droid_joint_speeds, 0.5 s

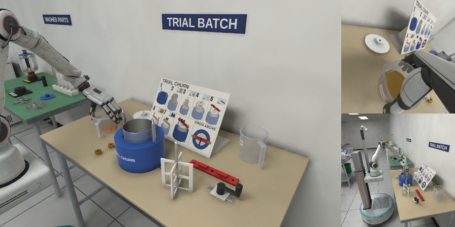R joints -27 25 110 -66 63 102, 598 124 69, 0 -1 -100, 51 -86 1, 136, tips 22 -12 174, 30 150 175, 5 141 178, -18 142 173, -39 140 150. Torso joints 458. Base. Camera -45 -884 641, 69 58 -44, 63 -78 -3

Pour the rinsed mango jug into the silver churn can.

[0.00, -0.04, -0.01, 0.01, 0.04, -0.06, 0.11, 0.000, 0.000, 0.000, 0.000, 0.000, 0.000, 0.000, 0.000, 0.000, 0.000, 0.000, 0.000, 0.000, 0.000, 0.000, 0.000, 0.000, 0.000, 0.000]
